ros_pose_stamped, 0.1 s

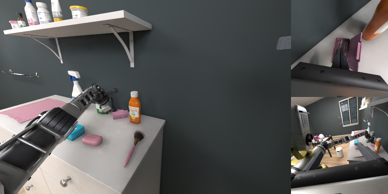R 377 -102 1296, -29 95 -12, 96 29 0, 110. L 655 481 930, 54 -25 -80, -72 -63 -29, 1. Camera 124 40 1280, 85 40 -34, 43 -90 0
right_pose: {position: {x: 0.3765, y: -0.1021, z: 1.2959}, orientation: {x: -0.445, y: -0.600, z: -0.396, w: 0.534}}
right_gripper: {position: 0.1100}
left_pose: {position: {x: 0.6551, y: 0.4806, z: 0.9295}, orientation: {x: -0.846, y: 0.431, z: -0.314, w: 0.012}}
left_gripper: {position: 0.0011}

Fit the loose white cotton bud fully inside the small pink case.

right_pose: {position: {x: 0.3765, y: -0.1020, z: 1.2959}, orientation: {x: -0.445, y: -0.600, z: -0.396, w: 0.534}}
left_pose: {position: {x: 0.6549, y: 0.4813, z: 0.9277}, orientation: {x: -0.846, y: 0.431, z: -0.314, w: 0.012}}
left_gripper: {position: 0.0111}
